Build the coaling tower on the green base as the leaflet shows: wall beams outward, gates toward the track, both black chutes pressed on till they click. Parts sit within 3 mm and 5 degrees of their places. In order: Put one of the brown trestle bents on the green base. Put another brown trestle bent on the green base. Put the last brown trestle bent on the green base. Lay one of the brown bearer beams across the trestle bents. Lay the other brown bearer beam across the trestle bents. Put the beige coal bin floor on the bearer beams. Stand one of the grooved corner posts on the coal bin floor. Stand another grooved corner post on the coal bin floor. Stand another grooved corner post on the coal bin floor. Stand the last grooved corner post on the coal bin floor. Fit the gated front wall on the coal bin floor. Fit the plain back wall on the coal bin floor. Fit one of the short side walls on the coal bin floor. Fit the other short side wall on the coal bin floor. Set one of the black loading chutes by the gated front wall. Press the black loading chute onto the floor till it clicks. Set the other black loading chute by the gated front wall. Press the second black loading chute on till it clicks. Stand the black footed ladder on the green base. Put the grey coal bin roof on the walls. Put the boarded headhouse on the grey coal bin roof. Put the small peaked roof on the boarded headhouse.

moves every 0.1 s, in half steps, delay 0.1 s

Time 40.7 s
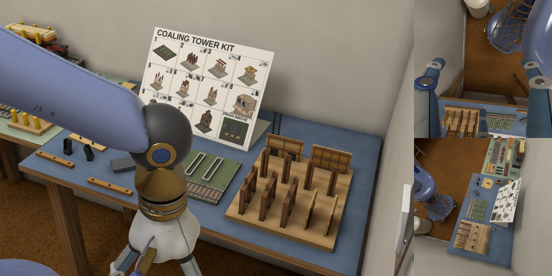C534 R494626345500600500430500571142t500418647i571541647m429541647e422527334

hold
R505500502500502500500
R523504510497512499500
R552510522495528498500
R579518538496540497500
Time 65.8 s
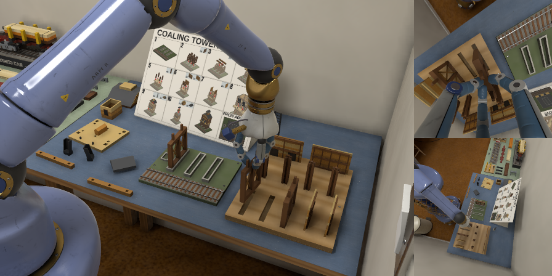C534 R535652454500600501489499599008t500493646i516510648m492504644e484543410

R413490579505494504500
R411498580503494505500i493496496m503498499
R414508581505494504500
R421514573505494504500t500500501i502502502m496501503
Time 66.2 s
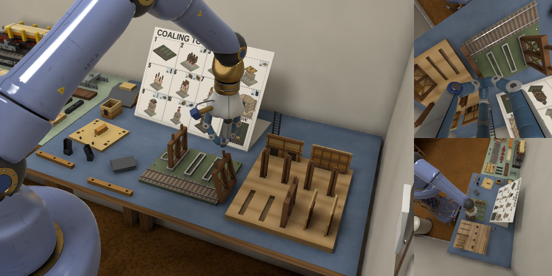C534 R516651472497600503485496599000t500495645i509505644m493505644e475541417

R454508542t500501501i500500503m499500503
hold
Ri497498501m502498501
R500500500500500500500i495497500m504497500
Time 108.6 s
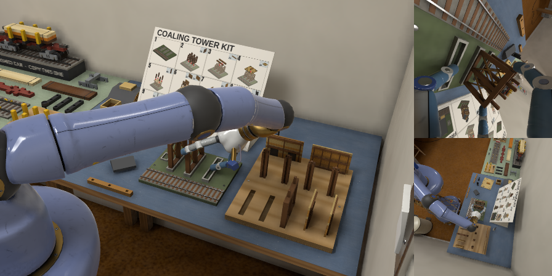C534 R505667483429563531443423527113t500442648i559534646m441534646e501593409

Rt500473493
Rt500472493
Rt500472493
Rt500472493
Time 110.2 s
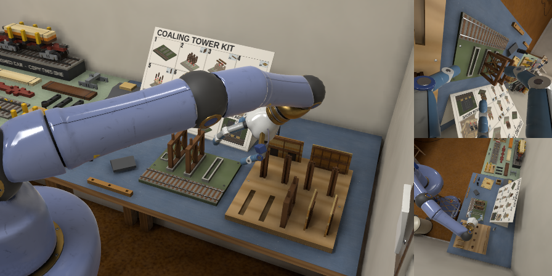C534 R527653471441577526442438553087t500446646i543525646m456525646e504582405

R570470439462540470500t500507500i490494500m510494500
R568478435464542469500t500510500i490494500m510494500
R564484433467544467500t500512500i495497500m509495500
R560490433472544467500t500512500i496498500m504498500
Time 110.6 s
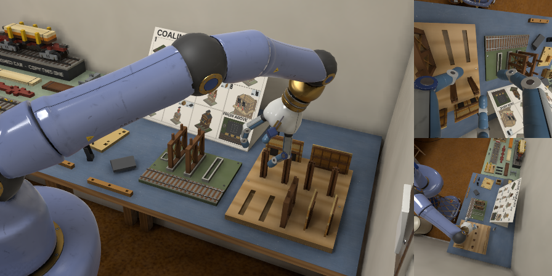C534 R543647457466593515454470583064t500453646i531518646m468519646e502565401

R554498431476544467500t500512500i497498500m503498500
R544504441481538472500t500501500m503498500
R533506451486528478500t500501500i500500501m500499500
R521508467492518484500t500504500i499500500m501500500
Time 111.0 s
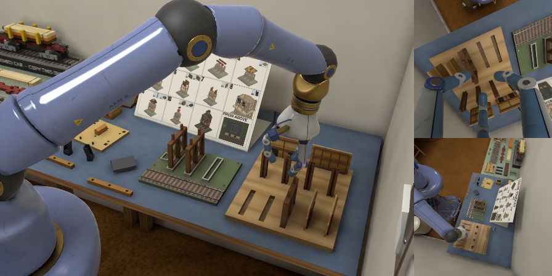C534 R555646442491600504480494598047t500466646i527515646m473515646e498552398

R512508480494510489500t500505499i496498499m503498499
R505504493497506495500t500501500i499500500m501500500
Rt500501500i499500500
Rt500504499i496498499m504498499
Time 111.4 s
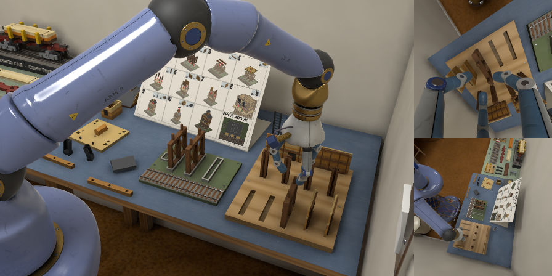C534 R559648437500600500490500599043t500469646i525514646m476514646e496549398

Rt500502500i501500500m499501500
hold
Rt500499501
hold
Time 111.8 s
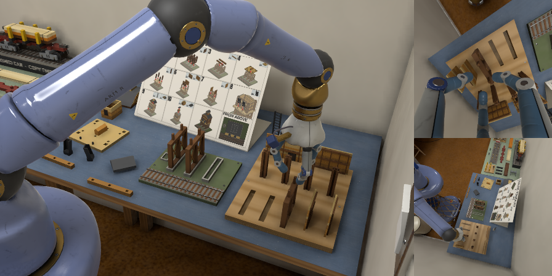C534 R559648437500600500490500599041t500471646i525514646m476514646e496549398

hold
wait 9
R499514498
R496528497
R496540497
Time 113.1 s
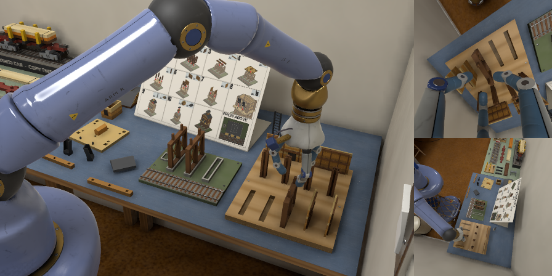C534 R558650437500600500490500599043t500470647i526515646m475515646e496550398

R499546498
R499542498
R500534500
R500522500
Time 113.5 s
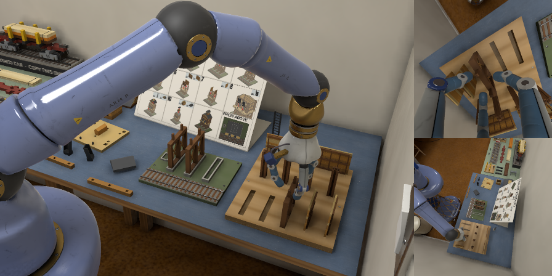C534 R558659436500600500490500599043t500470647i526515646m475515646e498554399

R500514500
hold
hold
Rt500503500i498499500m501499500
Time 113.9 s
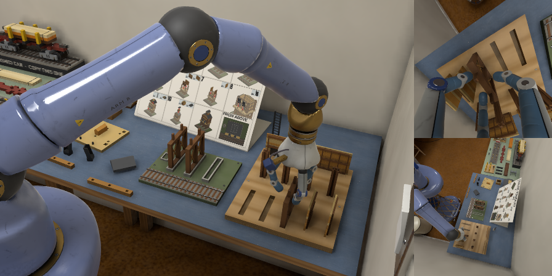C534 R558662437500600500490500599043t500470647i526515646m475515646e499556400

Rt500505500i496498500m503498500
Rt500505500
Rt500505500i496498500m503498500
Rt500505500i496498500m503498500
Rt500505500i496498500m503498500
